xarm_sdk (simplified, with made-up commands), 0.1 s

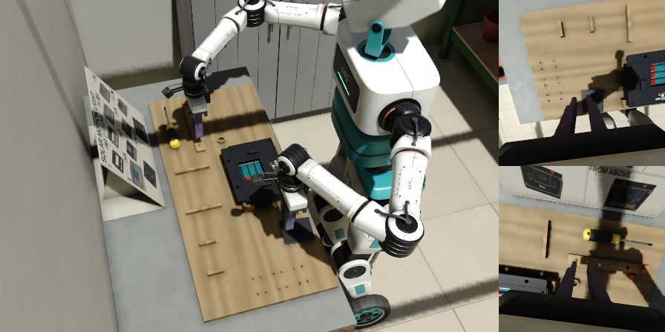R 556 -156 935, 0 0 -100, 8 -100 0, 25. L 372 286 992, 0 -1 -100, 7 -100 1, 23. Base. Camera 665 1165 2312, -13 -63 -76, -98 20 0
right.set_servo_cartesian([555.5, -155.9, 935.3, -179.9, -0.2, 4.5])
right.set_gripper_position(168)
left.set_servo_cartesian([372.5, 286.1, 992.3, 179.5, -0.1, 4.3])
left.set_gripper_position(153)
base.move(0.0, 0.0, 0.0)

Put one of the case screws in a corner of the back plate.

right.set_servo_cartesian([554.7, -136.9, 919.8, -179.8, -0.3, 4.5])
left.set_servo_cartesian([369.9, 331.4, 989.2, 179.9, 0.0, 4.3])
base.move(0.2, -0.1, 0.0)
